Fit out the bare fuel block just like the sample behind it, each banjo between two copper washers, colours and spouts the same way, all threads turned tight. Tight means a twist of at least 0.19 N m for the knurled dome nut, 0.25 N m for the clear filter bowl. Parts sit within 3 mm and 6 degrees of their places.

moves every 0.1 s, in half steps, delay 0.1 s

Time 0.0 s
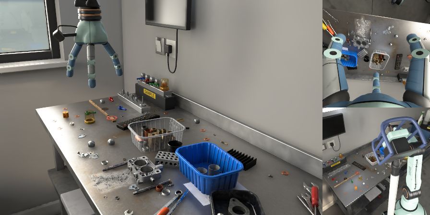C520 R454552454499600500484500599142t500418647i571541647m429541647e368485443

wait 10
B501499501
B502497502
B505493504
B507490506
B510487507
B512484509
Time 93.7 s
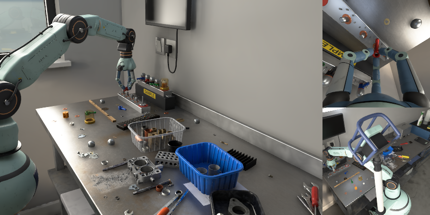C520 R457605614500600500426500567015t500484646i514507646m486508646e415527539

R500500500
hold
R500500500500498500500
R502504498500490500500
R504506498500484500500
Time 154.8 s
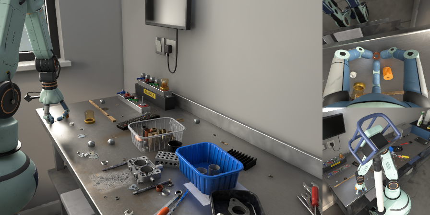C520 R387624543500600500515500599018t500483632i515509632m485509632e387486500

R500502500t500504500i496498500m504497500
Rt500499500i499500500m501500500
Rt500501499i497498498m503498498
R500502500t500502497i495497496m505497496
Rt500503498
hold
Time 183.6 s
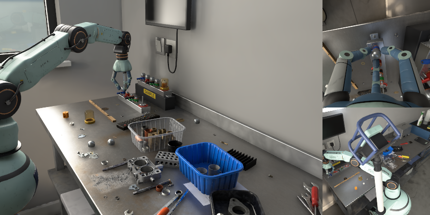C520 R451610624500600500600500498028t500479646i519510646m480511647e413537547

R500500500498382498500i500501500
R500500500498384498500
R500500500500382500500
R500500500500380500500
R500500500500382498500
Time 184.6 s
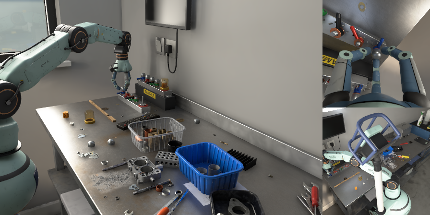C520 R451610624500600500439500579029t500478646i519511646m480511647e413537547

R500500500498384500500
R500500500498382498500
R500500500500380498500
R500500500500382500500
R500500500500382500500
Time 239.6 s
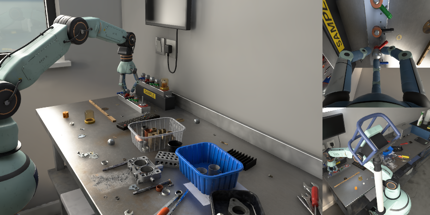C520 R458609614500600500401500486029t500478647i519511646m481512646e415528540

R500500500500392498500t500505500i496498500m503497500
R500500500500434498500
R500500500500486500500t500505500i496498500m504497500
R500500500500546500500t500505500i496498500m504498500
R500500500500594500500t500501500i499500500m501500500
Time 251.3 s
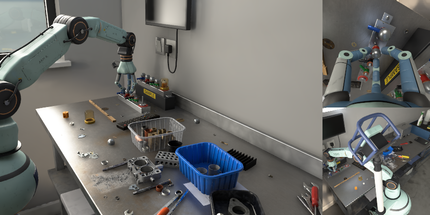C520 R458610614500600500586500550028t500478646i519511647m481511647e416528540

R498500500500388500500
R500498500500386500500
R502500500500392498500t500504501i495497500m505497500
R500502500500436498500
R500500500500486500500t500505500m505497500
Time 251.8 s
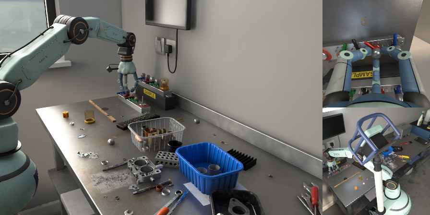C520 R458610614500600500504500600025t500479647i517510647m482510647e416528540

R500500500500540502500t500506500i499499500m505497500
R500500500500582502500t500504498i496498498m504498498
R500500500500600500500t500507497i490495495m508495495
R500500500500604500500t500510494i484492492m513492492
R500498500500604500500t500512494i484492491m513491492
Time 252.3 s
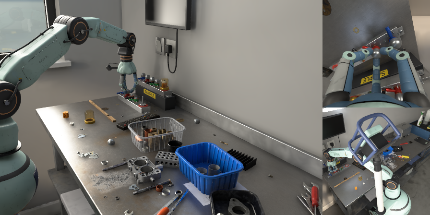C520 R458610613500600500558500582019t500482647i516509647m486508647e416528540

R500498500500600502500i485492492
R500498500502600502500t500511495
R500496500502598500500
R500496502500588500500m513493493
R500498502500572500500
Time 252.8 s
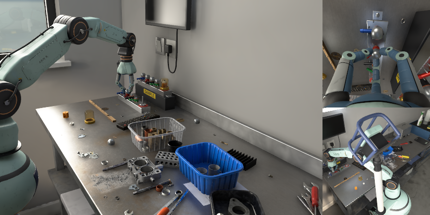C520 R458610613500600500600500501018t500483647i515509646m486508646e416528540

R500496500500564500500
R500496500500562500500
R500498502502562500500t500509496i488494494m512494494
R500496500502564500500i490494495m510494495
R502496500500562500500i488493494m512493494
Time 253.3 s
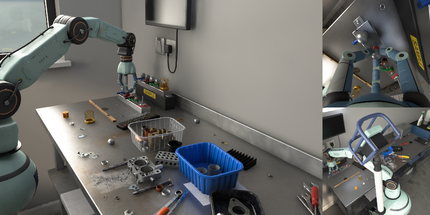C520 R458610613500600500582500443018t500483647i514509647m486508647e416528540

R502498502500562500500t500508496i489494494m510494494
R502498502500562500500m511494494
R500498500500562500500t500509496i488493494m513493493
R500496500502562500500t500510495i487492493m514493492
R502496500502564500500t500511495m515492492
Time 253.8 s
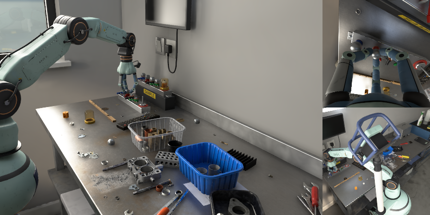C520 R458610614500600500535500406018t500483646i514509647m485508647e415528540

R502498500500562500500
R502496500500564500500
R502496500500564500500
R502496500500558500500
R502496500500536500500
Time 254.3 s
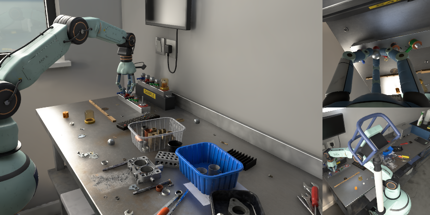C520 R458610614500600500477500403018t500483646i514509647m485508646e415528540

hold
hold
Rt500508496i490493494m511494494
R502496500500490500500t500503499i496498498m504498498
R502496500500450500500t500499500i501501500m499501500
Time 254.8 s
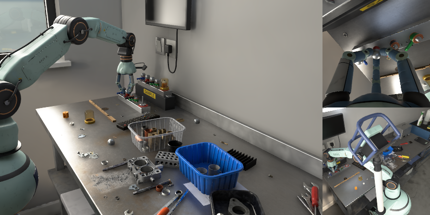C520 R458610614500600500467500406018t500483646i514509647m485508647e415528540

R502498500500406500500t500497500i503501500m497502500
R500498500500388498500t500495500i504501500m497502500
R500500498500384498500
R500500498500388500500t500498500
R500500500500384500500i502500500m499501500
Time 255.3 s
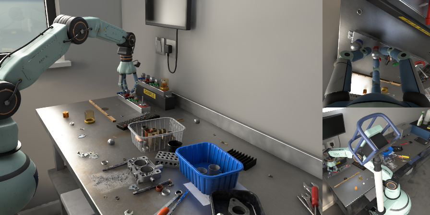C520 R458610614500600500555500416027t500478647i518511647m481510647e415528540

R500502500500388500500
R500500500498388498500t500499500
R500500500498384498500
R500500500500386500500
R500500500500386500500
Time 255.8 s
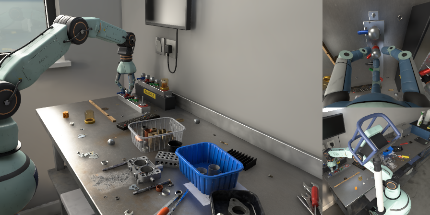C520 R458610614500600500600500509029t500477647i520511647m481511647e415528540

R500500500500388500500
R500500500498388500500
R500500500498386498500
R500500500500386498500
R500500500500394500500t500505500i495497500m505497500
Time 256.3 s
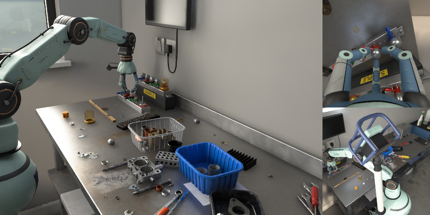C520 R458610614500600500538500592029t500477647i520511647m480511647e416528540

R500500500500436500500
R500500500500484500500t500505500i495497500m505497500
R500500500500540500500i499499499m505497499
R500500500500584500500i497498499m502499499
R500500500500602500500t500505497i492496496m507496496
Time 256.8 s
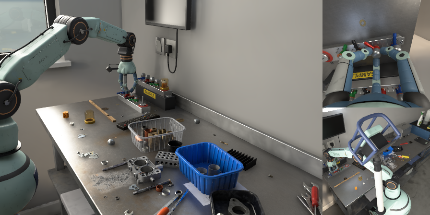C520 R458610614500600500523500597021t500481647i517509647m485509647e416528540

R500500500500600502500t500509495i486493493m511493493
R500500500502600502500t500512494i484492492m513491492
R500498500502604500500t500511495i485493492
R500498500500604500500
R500498502500598502500
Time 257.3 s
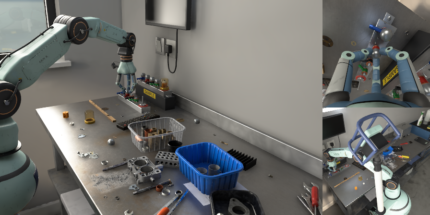C520 R458610613500600500593500536018t500482646i515508646m486508646e416528540

R500498502500586500500i486493493
R500498500500570500500
R500498500502564500500
R500498502502562500500
R500498502500562500500t500510496i488494494m511493494
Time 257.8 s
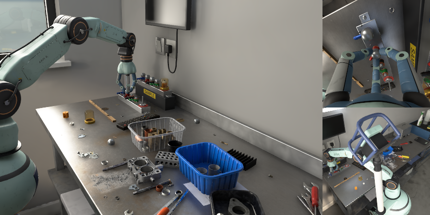C520 R458610613500600500593500464018t500482646i515508646m486508646e416528540

R500498502500562500500t500511495i486493493m513491493
R500498502500564500500
R500498500500562500500
R502498500502562500500i486494493
R502498502502564500500
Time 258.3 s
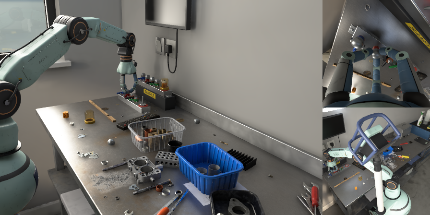C520 R458610613500600500557500418018t500482646i515507646m486509646e415528540

R502498502500564500500m512489492
R500500500500564502500i486496493m511487492
R500500500500562500500
R500500500500564500500i485498493m510485492
R500500502500564500500
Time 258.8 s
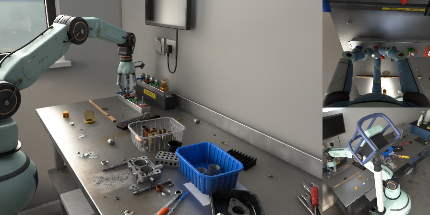C520 R458610614500600500501500400018t500483646i516506646m487512646e415528540

R500498500500560500500i484500493m509483492
R500498500500536500500
R500500502i485501494m508481492
hold
R500500500
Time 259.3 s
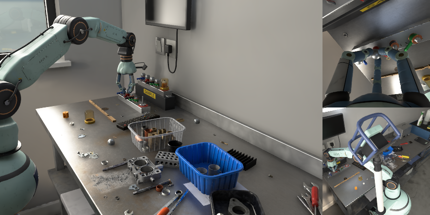C520 R458610613500600500467500406018t500483646i515506646m488512646e415528540

Ri485502495
hold
R500500500500500500500
hold
R500500502500500500500t500506498i494498498m506493497
Rt500501500i502497500m500501500
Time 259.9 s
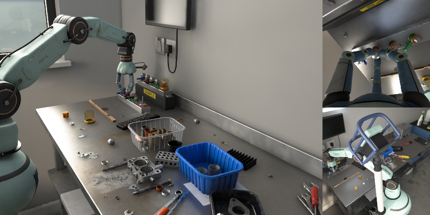C520 R458610613500600500468500405018t500482646i511512646m487512647e415528540

R498500504500474500500t500498500i504499500m498501500
R498500502500428500500t500496500i505499500m496501500
R500500502500396500500
R500500500500388498500t500499500i503498500m498501500
R500500500500390498500i502498500
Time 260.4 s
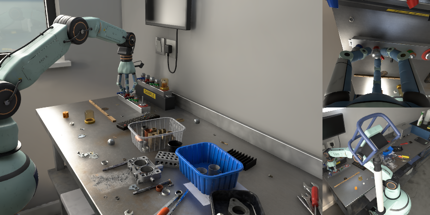C520 R458610614500600500524500403025t500478646i516511646m484514647e415528540

R500498500500386498500i502500500m498500500
R500500500498412500500t500504500i496498500m503494500
R500500500498460500500m503494500
Rt500504500
R500500500t500500501i499500500m501498499
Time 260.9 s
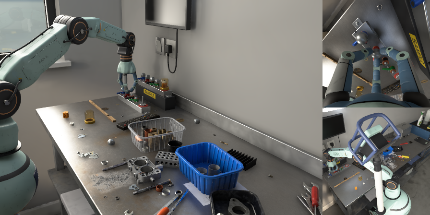C520 R458610614500600500582500443021t500482647i516509647m484511648e415528540

Rt500504498i494497497m507495496
Rt500508496i489494494m512492493
Rt500511495i486492492m515490492
Rt500510495m514491492
Rt500506497i491495496m510493495
Rt500511495i485492492m516490491
Rt500517491i478487486m523485485
Rt500518490i477487485m524485484
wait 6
R500498500502506500500
R500498500502512500500
R500498500500514500500
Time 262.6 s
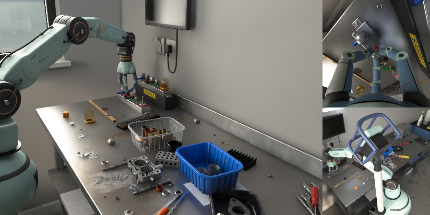C520 R458610614500600500581500441017t500484646i514507646m486510646e415528540

R500498500500514500500t500519490i475488484m524483483
R500498500500514500500t500521488i472487480m526481480
R500498500500514500500t500524486i469485477m528479477
R500498502500514500500t500525485i467485475m529478475
R500498502500514500500
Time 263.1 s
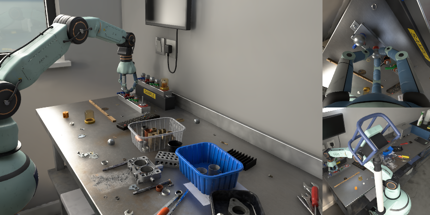C520 R458610614500600500573500432017t500484646i515506646m487511646e415528540

R500496500500516500500i467486475
R500496500500514500500
R500498500502510500500
R500498500502508500500i466488475m528476476
R500496500500506500500
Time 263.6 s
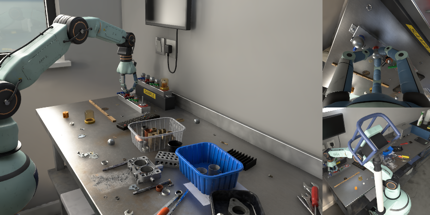C520 R458610614500600500564500423017t500484645i515505646m488511646e415527540

R500496500500504500500
R500498500500504500500i465490476m527475476
R500498500500506500500
R500496500500510500500
R498496500500512500500
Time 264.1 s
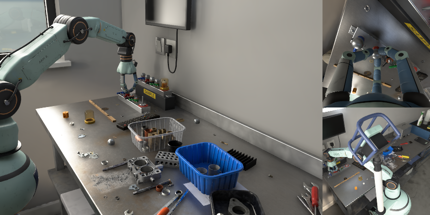C520 R458610614500600500560500420016t500484645i515505646m488512646e415528540

R498498500500510500500i465491476m527474475
R498498500500508500500
R500496500500506500500i465492476m526472475
R500498500500504500500
R498498500500506500500
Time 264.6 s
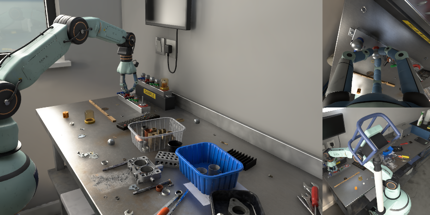C520 R458610614500600500554500416016t500484645i515505646m488512646e415528540

R498498500500506500500
R498498500500506500500i464493476m525471475
R498498500500506500500
R498498500500506500500
hold
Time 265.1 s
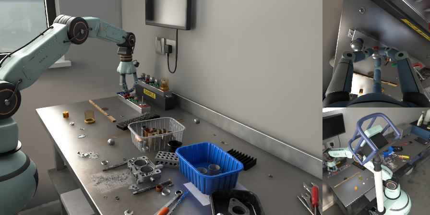C520 R458610614500600500550500414016t500484645i514505646m488512646e415528540

R498498500500506500500t501524485i464494476m525470475
hold
R498498500500506500500
R498498500500506500500
R498498500500506500500t501524485m525469474
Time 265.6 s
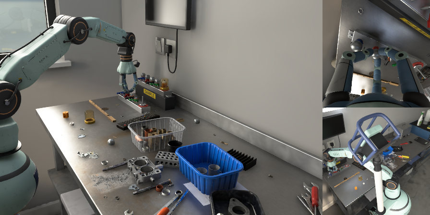C520 R458610614501600500547499412016t500484645i514506646m487512646e415528540

R498498500502506502500
R498498500502506502500
R498498500500506500500
R498498500500506500500t501524485i465495476m524469474
R498498500500506500500
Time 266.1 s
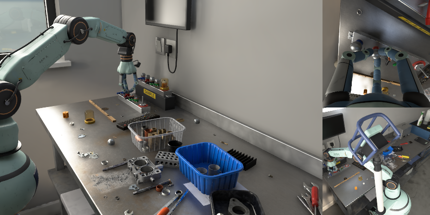C520 R458610614500600500543500410016t500484645i514506645m487511646e415528540

R498498500500506500500
R498498500500506500500
R498498502500506500500i483483486m524470474
R506500497500506500500t500521488i499484497m527498484
R505502494500510500500t500515493i505488503m522503491
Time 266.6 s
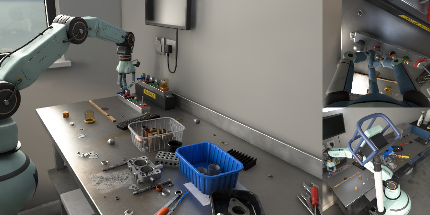C520 R457609614500600500539500408010t500490642i486507630m490490638e415528540

R505502494500512500500t500491504i520499514m500515508
R505504494498508500500t500491503i516499512m501514507
Rm502513506
Ri512499509m506510503
R508510499500500500500i510499507m509506500
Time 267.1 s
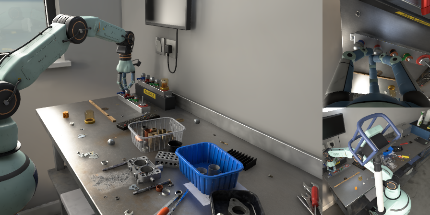C520 R456608614500600500532500405010t500482646i494503639m486497646e415527540

Rt500503500i511500507m511504498
Rt500516495i501494499m522497489
R502502502t500525488i491488489m534491477
Rt500527484i484485482m540488468
Rt500517489i485488486m532492477
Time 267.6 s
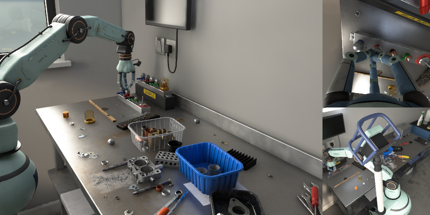C520 R457608614500600501532500405002t500490644i495501640m488496646e415527540

Rt500512493i490490491m527495483
Ri492489491m526496484
R502502496t500512493i490489490m527496483
R500496498t500498504i510500507m506508502
R500490498t500498503m507508502
